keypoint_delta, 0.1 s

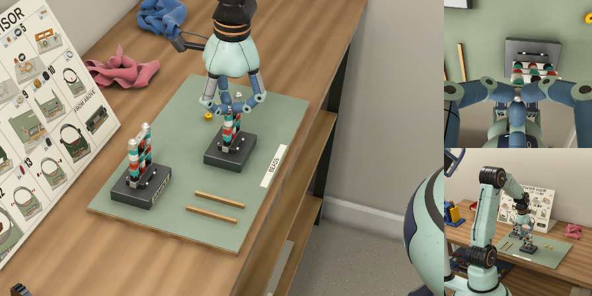R 37 687 974, 1 100 0, 72 0 70, 8, tips 0 -12 132, 11 6 132, -11 6 132. Base. Camera 815, 2 62 78, 100 -4 0

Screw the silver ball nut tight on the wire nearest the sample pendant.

R500501499501500517499500487t500502499i496498497m503498498 B500500500
